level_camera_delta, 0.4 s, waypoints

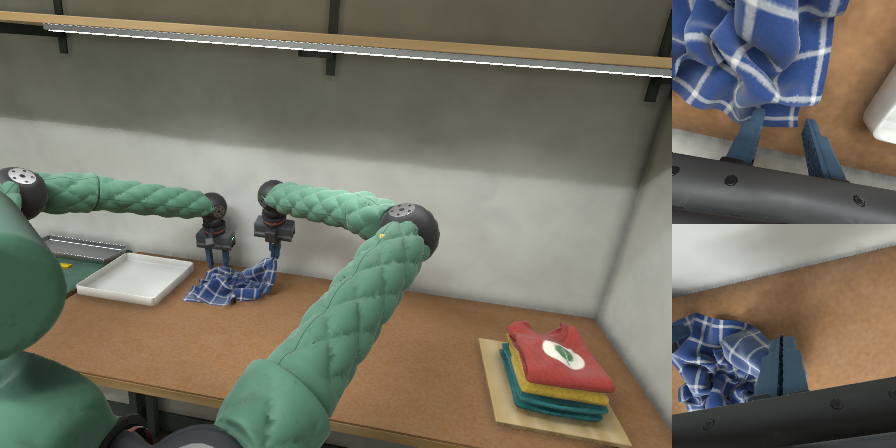R -143 570 1241, 1 96 27, 99 3 -15, 2. L -332 656 1313, 5 99 13, -99 3 15, 40. Base. Camera 680, 3 35 94, 100 -7 0

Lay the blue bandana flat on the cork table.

R500500499500500500498 L500504497496500501500 B500500500
